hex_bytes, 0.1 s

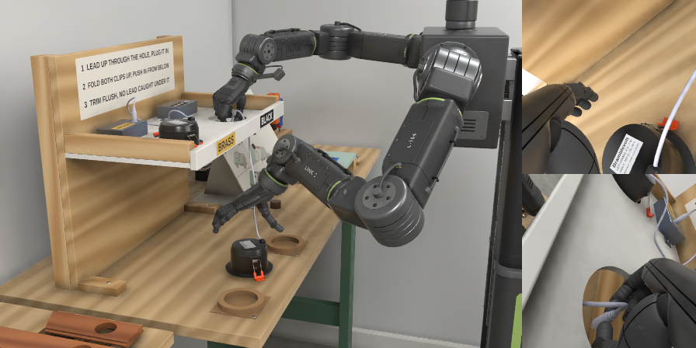R -77 321 1506, -10 99 8, -63 0 -78, 1, tips 14 28 91, 15 48 92, 5 37 56, -8 35 50, -18 34 45. L -31 501 1279, 0 100 0, 99 0 -12, 81, tips 13 28 92, 18 -107 92, 3 -107 94, -11 -106 92, -25 -100 76. Base. Camera 588, 0 28 96, 100 1 0

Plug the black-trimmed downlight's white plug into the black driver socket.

800800800800800800FFF80080080080080080080080080080080080080080080080380388780080080E0008007EE80C80080D80C80081280C800800800800800800800800800
